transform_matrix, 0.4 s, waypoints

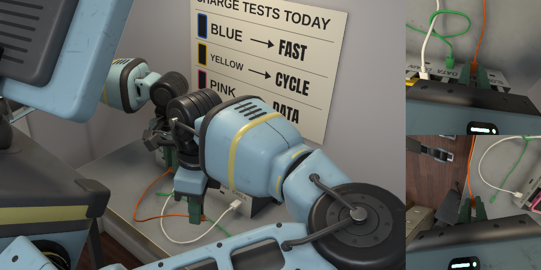R 389 -167 971, 0 0 -100, 88 48 0, 11. L 541 56 889, 0 0 -100, 2 100 0, 15. Base. Camera -10 -540 1476, 63 57 -52, 67 -74 0
right matrix: -0.483 0.876 0.000 0.389 0.876 0.483 0.002 -0.167 0.002 0.002 -1.000 0.971; gripper: 0.011
left matrix: -1.000 0.016 0.003 0.541 0.016 1.000 0.002 0.056 -0.003 0.002 -1.000 0.889; gripper: 0.015
base: 0.000 0.000 0.000

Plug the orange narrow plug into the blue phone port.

right matrix: -0.483 0.876 0.001 0.388 0.876 0.483 0.002 -0.167 0.002 0.002 -1.000 0.971; gripper: 0.000
left matrix: -1.000 0.016 0.003 0.540 0.016 1.000 0.002 0.056 -0.003 0.002 -1.000 0.889; gripper: 0.030
